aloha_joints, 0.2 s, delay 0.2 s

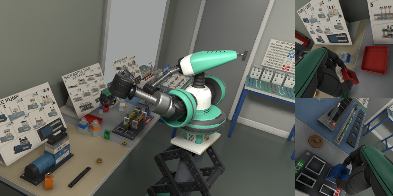R joints 113 23 -118 112 84 -99 161, 424 -114 71, -1 2 -100, 25 -97 -2, 15, tips 15 26 124, 16 68 125, 6 45 63, -10 43 56, -22 42 51. L joints 129 48 -119 114 74 -95 120, 500 240 181, 0 0 -100, -53 -85 0, 16, tips 16 -25 124, 16 -69 125, 6 -45 62, -10 -43 56, -22 -42 51. Torso joints 229. Base. Camera -440 1208 882, 51 -75 -42, -77 -61 17
[2.247, 0.841, -2.084, 1.995, 1.286, -1.656, 2.089, 0.17, 0.016, -0.025, 0.124, 0.016, -0.069, 0.125, 0.006, -0.045, 0.062, -0.010, -0.043, 0.056, -0.022, -0.042, 0.051, 1.977, 0.408, -2.059, 1.952, 1.461, -1.726, 2.813, 0.16, 0.015, 0.026, 0.124, 0.016, 0.068, 0.125, 0.006, 0.045, 0.063, -0.010, 0.043, 0.056, -0.022, 0.042, 0.051, 0.229, 0.000, 0.000, 0.000]

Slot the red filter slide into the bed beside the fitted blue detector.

[2.247, 0.841, -2.084, 1.995, 1.287, -1.656, 2.088, 0.01, 0.017, -0.043, 0.119, 0.018, -0.051, 0.120, 0.006, -0.045, 0.062, -0.011, -0.042, 0.056, -0.021, -0.042, 0.051, 1.976, 0.408, -2.060, 1.951, 1.460, -1.725, 2.813, 0.23, 0.015, 0.022, 0.124, 0.015, 0.072, 0.125, 0.006, 0.045, 0.063, -0.010, 0.041, 0.056, -0.021, 0.041, 0.052, 0.229, 0.000, 0.000, 0.000]
